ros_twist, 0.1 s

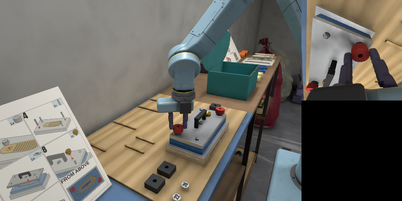R 439 72 106, 0 -1 -100, 81 58 -1, 31. Camera 194 570 432, 54 -74 -40, -82 -57 -5

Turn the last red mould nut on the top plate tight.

twist: {linear: {x: -0.010, y: 0.028, z: 0.000}, angular: {x: 0.01, y: -0.03, z: -2.13}}
gripper: {position: 0.023}
